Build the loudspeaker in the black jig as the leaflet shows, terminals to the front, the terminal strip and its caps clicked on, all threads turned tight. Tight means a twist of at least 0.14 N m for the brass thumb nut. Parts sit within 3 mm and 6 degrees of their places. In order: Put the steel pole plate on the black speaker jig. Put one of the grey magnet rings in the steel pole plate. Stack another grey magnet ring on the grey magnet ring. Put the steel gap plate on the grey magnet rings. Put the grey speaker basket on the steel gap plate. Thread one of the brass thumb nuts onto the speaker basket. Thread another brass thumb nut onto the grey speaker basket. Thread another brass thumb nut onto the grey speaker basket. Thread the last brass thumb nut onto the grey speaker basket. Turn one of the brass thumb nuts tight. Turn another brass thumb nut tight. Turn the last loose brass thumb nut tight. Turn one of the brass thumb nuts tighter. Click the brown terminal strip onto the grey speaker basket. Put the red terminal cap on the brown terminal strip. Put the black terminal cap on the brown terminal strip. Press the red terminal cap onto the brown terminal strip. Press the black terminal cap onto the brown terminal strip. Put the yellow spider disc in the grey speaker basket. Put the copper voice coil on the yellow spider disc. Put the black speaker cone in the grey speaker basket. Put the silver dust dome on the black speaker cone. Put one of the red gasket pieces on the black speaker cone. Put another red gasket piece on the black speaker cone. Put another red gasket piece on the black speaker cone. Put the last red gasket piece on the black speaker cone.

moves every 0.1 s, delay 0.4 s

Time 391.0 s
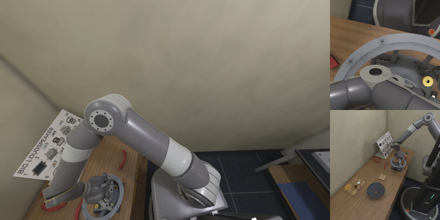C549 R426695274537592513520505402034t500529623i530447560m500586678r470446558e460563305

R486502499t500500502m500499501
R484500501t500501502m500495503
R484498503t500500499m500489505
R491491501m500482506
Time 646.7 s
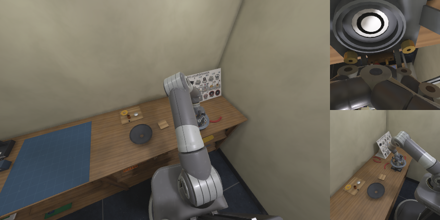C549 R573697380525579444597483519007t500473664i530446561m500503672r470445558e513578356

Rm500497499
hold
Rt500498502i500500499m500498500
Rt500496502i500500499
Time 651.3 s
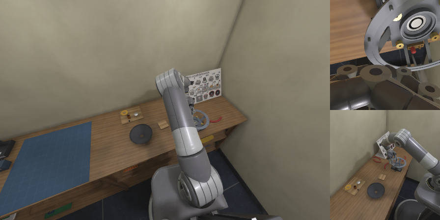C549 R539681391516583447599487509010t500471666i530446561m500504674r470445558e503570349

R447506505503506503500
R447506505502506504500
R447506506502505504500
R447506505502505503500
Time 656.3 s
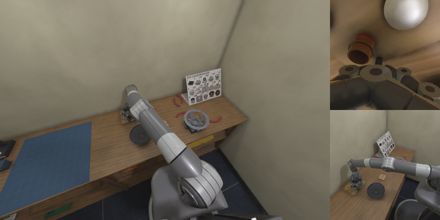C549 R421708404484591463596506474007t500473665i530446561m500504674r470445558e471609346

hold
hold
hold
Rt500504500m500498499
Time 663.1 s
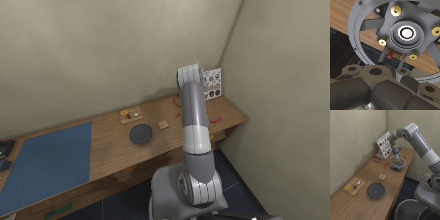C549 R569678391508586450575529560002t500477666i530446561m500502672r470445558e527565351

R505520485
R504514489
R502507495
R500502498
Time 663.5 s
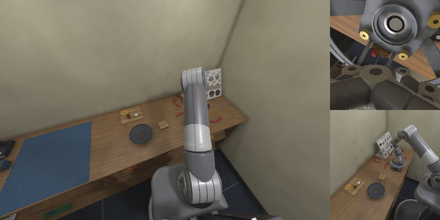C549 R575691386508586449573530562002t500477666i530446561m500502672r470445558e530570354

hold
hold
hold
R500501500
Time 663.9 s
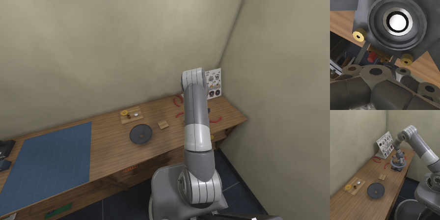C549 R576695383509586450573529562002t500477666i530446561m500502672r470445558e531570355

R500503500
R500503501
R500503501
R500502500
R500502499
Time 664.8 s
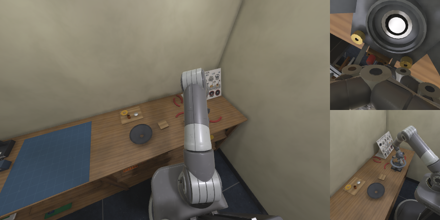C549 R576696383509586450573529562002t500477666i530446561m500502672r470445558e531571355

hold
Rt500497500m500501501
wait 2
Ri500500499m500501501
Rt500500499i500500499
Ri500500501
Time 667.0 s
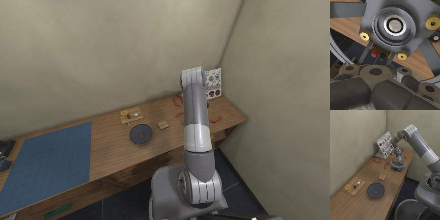C549 R573683390509586450573529563008t500473668i530446562m500505675r470445558e529567352

hold
hold
hold
Rt500513499m500514504
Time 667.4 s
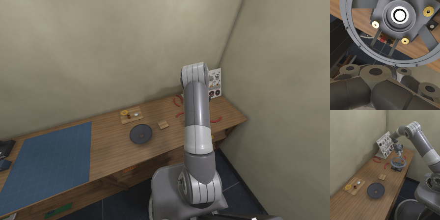C549 R573670391509586450573528563007t500473668i530446562m500504674r470445558e529562349

Rt500522495m500512503
Rt500525491m500518506
Rt500524489m500518505
Rt500523487m500518504
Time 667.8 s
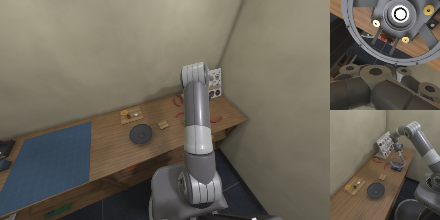C549 R573670391509586450573529562008t500479668i530446562m500511676r470445558e529562349

Rt500522485m500519503
Rt500520484m500519502
Rt500519482m500519501
Rt500514485m500519500
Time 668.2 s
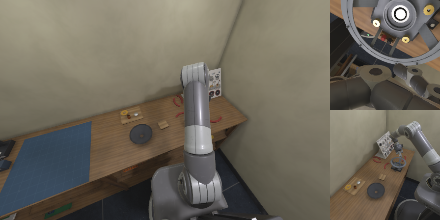C549 R573670391509586450573529562001t500505657i530446562m500530681r470445558e529562349

Rt500508488m500519499
Rt500504492m500519498
Rt500501494m500519497
R499499499501501501500t500500495m500518496
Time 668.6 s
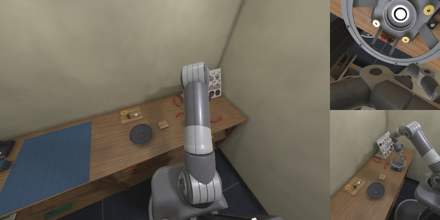C549 R573670391509586450573529562002t500527638i530446562m500553683r470445558e529562349

R490497494506507501500t500500495m500514497
R480495487512514502500m500510498e492471476
R470492481517520504500t500500497
R465490479519524505500t500499496
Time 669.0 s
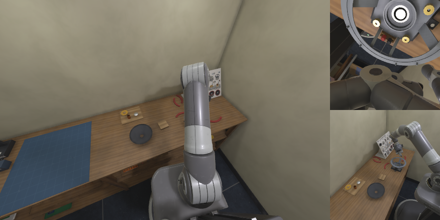C549 R573670391508586450573529562022t500531629i530446562m500577680r470445558e529562348

R470492482516522506500t500499497
R479494487511516505500t500499499
R489497494506508503500t500500501
R496499499502503502500
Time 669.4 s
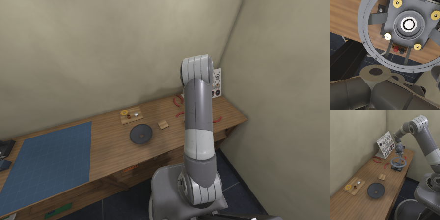C549 R559667384491596474589520542033t500530623i530446562m500587678r470445558e526546334

Rt500500499
hold
R501502500t500500499
R500512500t500500501
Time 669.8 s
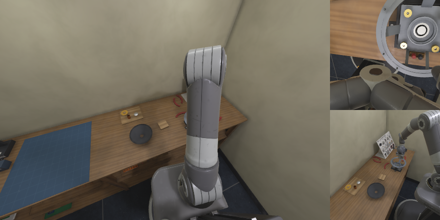C549 R554666381485597483592520533033t500530624i530446562m500587678r470445558e526539325

R500523499
R499529494t500500499
R497529488
R495524484t500500499
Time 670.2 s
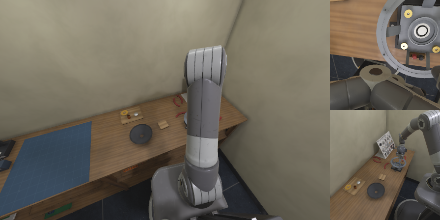C549 R554668382484597483592521533034t500530622i530446562m500587678r470445558e527540326

R495519483t500500502
R495515484t500500502
R496513486t500499499
R498507492t500499498
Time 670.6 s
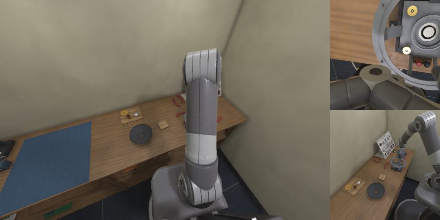C549 R553682376484597483592521533034t500530622i530446562m500587678r470445558e527543331

Rt500500499
Rt500501502
R500500500t500501502
Rt500500499
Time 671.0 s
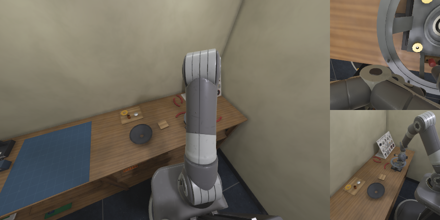C549 R551686371484597483592521533034t500530622i530446562m500587678r470445558e527543331

Rt500499498
Rt500499500
R500503500t500500502
R499506500500499500500t500501502
R499506500t500500499
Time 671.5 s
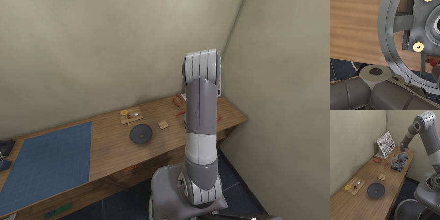C549 R551686371484597483592521533033t500530622i530446562m500587678r470445558e526543331

R500505500
R500505499t500500499
R499505499t500501501
R499505500t500501501
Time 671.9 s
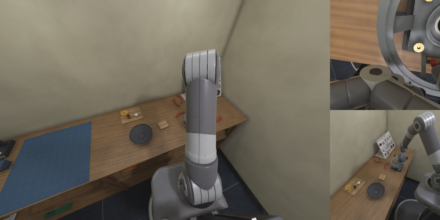C549 R551688371484597483592521534033t500530624i530446562m500587678r470445558e526544332

R499506499t500500499m500499500
R499507499t500499499m500498500
R498508499t500499500m500496500
R498508499t500500502m500495501
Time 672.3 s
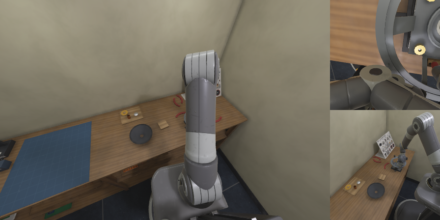C549 R551690371485597483592520534034t500530623i530446562m500588678r470445558e526545333

R498509499t500501501m500494503
Rt500500499m500493505
R498506498
R499502499t500499500
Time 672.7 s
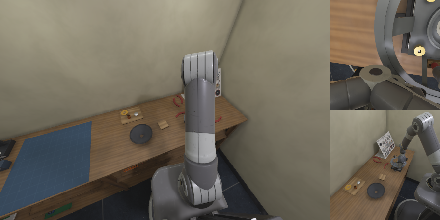C549 R551691372487598484592518534035t500529622i530446562m500588676r470445558e525545334

R501498499t500500502m500492504
R501493500t500501501
R501490500t500500499m500494501
R504493501m500500498
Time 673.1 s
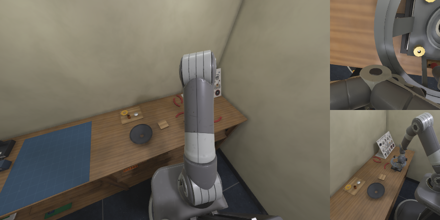C549 R551691372488598485593516534034t500530622i530446562m500587678r470445558e525545333

R508497503t500500499m500504497
R509500504t500500502m500506498
R508501503t500501502m500504499
R505503501t500500499
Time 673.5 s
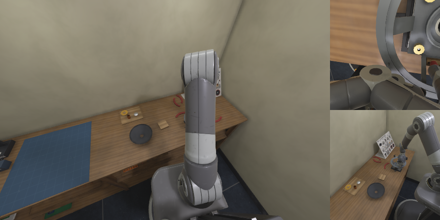C549 R552687372485597483592520534027t500530622i530446562m500580681r470445558e527544332

R502504500
R500506500t500500499
R499506500t500500502
R499505500t500500502
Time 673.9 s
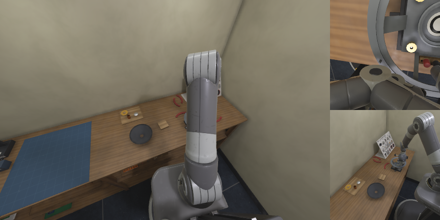C549 R555688373484597483592521534032t500530624i530446562m500586678r470445558e528545333

R498506499500500500500t500499499
R498507499t500499498
R499507499t500500499
R498508499t500501502m500499501
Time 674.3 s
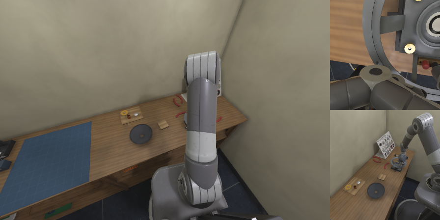C549 R555690373485597483592520534033t500530623i530446562m500587678r470445558e528546334

R498509499t500501502
Rt500500499m500498502
Rt500499498m500497502
R501503499t500499500m500496502
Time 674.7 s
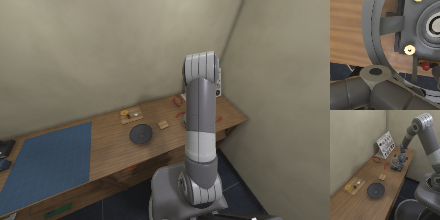C549 R555691373487598484592517534034t500529622i530446562m500587678r470445558e527546335

R501497500t500500502m500495502
R501492500t500501502
R501489500t500500499
R501488500m500500499
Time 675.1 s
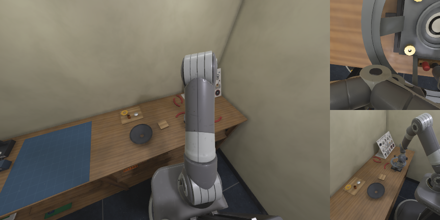C549 R555691373489598485593516534034t500530622i530446562m500587678r470445558e526546334

R500490500t500500499m500503499
R500495500t500501502
Rt500501501
Rt500500499
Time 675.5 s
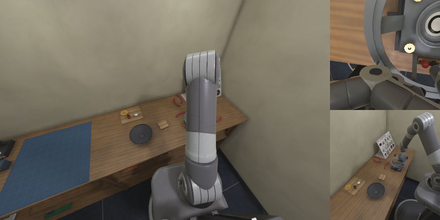C549 R555687373485597483592520534030t500530622i530446562m500583680r470445558e528544332

R500500500
Rt500499500
Rt500500502
R500499501t500500502
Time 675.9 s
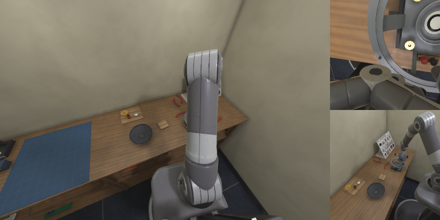C549 R555685373485597483592520534032t500530623i530446562m500586679r470445558e528544331

R501493507t500500499
R503487514
R504483518t500500499
R503481518t500500502
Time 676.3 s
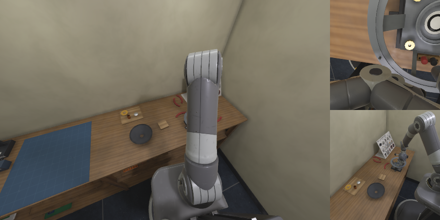C549 R555685373484597483592521534033t500530624i530446562m500586679r470445558e528544331

R503475515t500501502
R502470511t500500499
R501472506
R500478502t500500499
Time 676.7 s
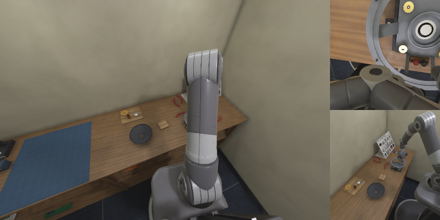C549 R557678380485597483592520534033t500529622i530446562m500586679r470445558e528543331

R500489500t500500502
R500497500t500500502
Rt500499499
Rt500499498
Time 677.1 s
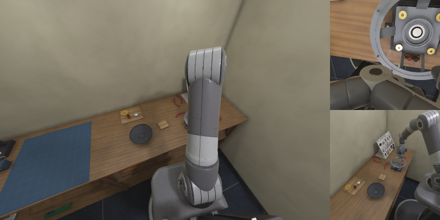C549 R557666383485597483592520534033t500530622i530446562m500586679r470445558e528540326

Rt500499500i500500501r500500501
Rt500493517i500496527m500501499r500495527
Rt500465548i500517585m500502500r500515585
Rt500417558i500577615m500503499r500572617
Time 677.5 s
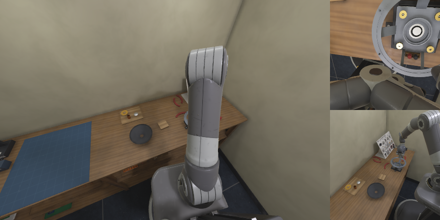C549 R557666383485597483592521534033t500529622i530446562m500586679r470445558e528540326

Rt500393537i500642585m500503500r500647587
Rt500411511i500629535
Rt500445493
Rt500474492i500530492r500531492
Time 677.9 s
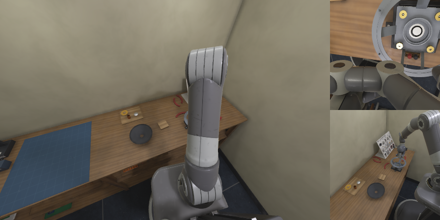C549 R557666383485597483592521534064t500500667i530459644m500588678r470456641e528540326

hold
R498500501t500500498i500500498m500496500r500500498
R487502504501500500500t500511499i500490499m500488500r500490499
R473505507502500500500t500511500m500488500r500489500
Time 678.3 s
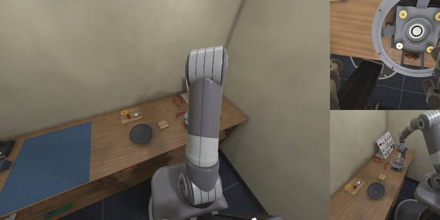C549 R557666383485597483592521534152t500411678i530586680m500590678r470585680e528540326

R459507510503500499500t500511499i500490499m500489499r500489499
R451508513504500499500t500508500i500489500m500489500r500489500
R448509514504500500500t500507500i500489500m500489500r500489500
R448509514504500500500t500506500i500488500m500488500r500488500
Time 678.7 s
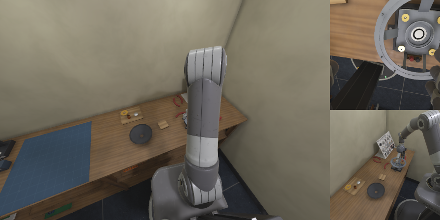C549 R551667385484598484592520534138t500418676i530580679m500579678r470579678e526540326

R448509515505500500500t500506500i500489500m500488500r500488500
R448509515505500500500t500507500i500489500m500488500r500488500
R448508514505500499500t500508499i500488500m500488500r500488500
R448508514505499499500t500509499i500488500m500488500r500488500
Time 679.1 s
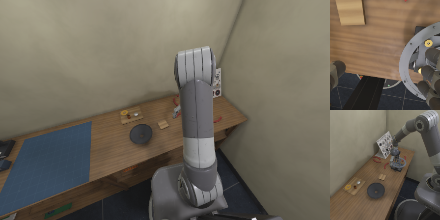C549 R529671391486598489592517535115t500427676i530567678m500565678r470565678e517540325

R448509514504500500500t500510500i500488500m500488500r500488500
R449509514504500500500t500511500i500488500m500488500r500488500
R449509514505500500500t500511500i500488500m500490500r500495500
R448509514505500500500t500511500i500495500m500495500r500495500
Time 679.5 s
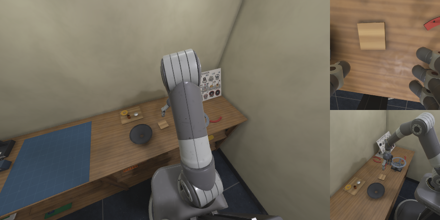C549 R506675397487599496592514537092t500435676i530552678m500550678r470550678e508543325

R448509514505500500500t500511500i500495500m500497500r500496500
R448509515505499500500t500512500m500498500e471516501
R448509514505499500500t500502500i500499500m500499500r500499500
R448509514505500500500t500507499i500495499m500495499r500495499
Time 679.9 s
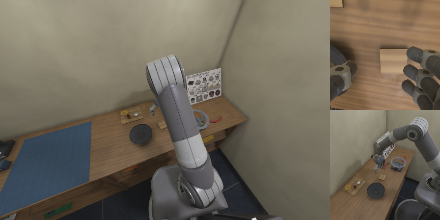C549 R483679404488599502592511537068t500447676i530539678m500538678r470540678e497548327

R449509514504500500500t500504500i500499500m500499500r500499500
R449509514504500500500t500505500
R449509515505500500500t500506499i500499500m500498500r500498500
R448509515505500500500t500502500i500501500m500501500r500501500
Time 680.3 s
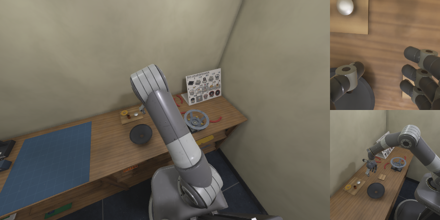C549 R460683411488599508592508538057t500456676i530536678m500536678r470537678e484556327

R449509515505500500500
R449509514505500500500
R449509514505500500500
R449510515505499500500
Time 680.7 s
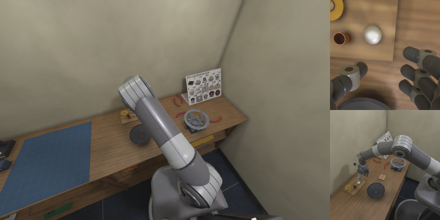C549 R437687417489599513592505539050t500462675i530535678m500535678r470535678e472568328

R451513515505499500500
R455517514504500500500
R471521509503500501500
R488522505502500501500
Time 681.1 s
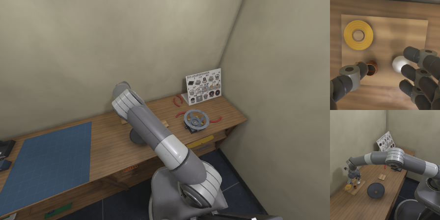C549 R415691424490598519592501539052t500461676i530536678m500536678r470536678e463584329

R498513502
R500504501
hold
hold
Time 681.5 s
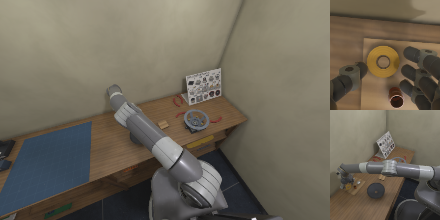C549 R401701427491597523592499539052t500461676i530536678m500536678r470537678e459602333

hold
hold
R501506500
R502512500
R501513501
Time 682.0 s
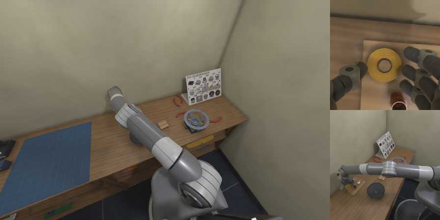C549 R401701428490597523592500540052t500461676i530536678m500536678r470537678e459602333

R500508501
R500504500
hold
hold
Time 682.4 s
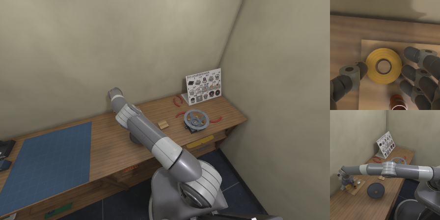C549 R401705428490597523592500540052t500461676i530536678m500536678r470537678e459605333

Rt500505500i500495500m500495500r500495500
hold
Rt500505500i500495500m500495500
Rt500505500i500495500m500495500r500495500
Rt500505500m500495500r500495500
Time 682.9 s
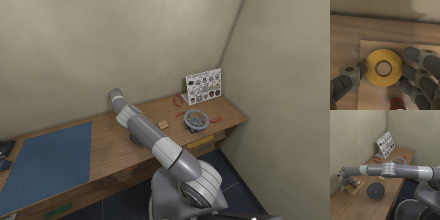C549 R401706428490597524592500540052t500461676i530536678m500536678r470536678e459605334

Rt500505500m500495500
R500502499500500500500m500498500r500499500
Rt500505498i500497499m500497499r500498499
Rt500507498i500496499m500495499r500497499
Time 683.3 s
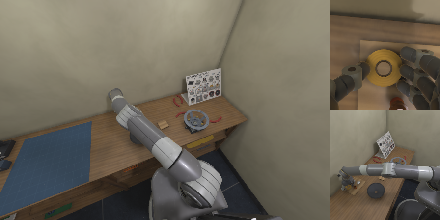C549 R401705428490597524592500540043t500466676i530529678m500532678r470530678e459605334

Rt500507498
hold
hold
R501499500
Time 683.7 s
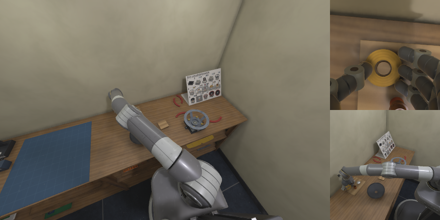C549 R401705428490597524592500540039t500469676i530527678m500531678r470528678e458605333

R501495500
R501487500t500505499m500495499
R504479499t500504499i500501500m500496499r500499500
R518473496
R533471493
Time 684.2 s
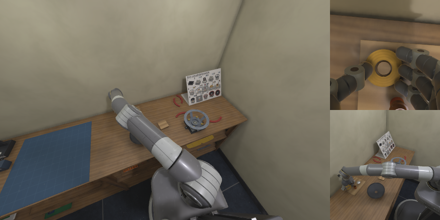C549 R402705428490597524592500540039t500469676i530524677m500531678r470528678e459604333

R542471492r500498500
R545473491t500505499i500499500m500495499
R546476491t500506498r500497499
R548479491
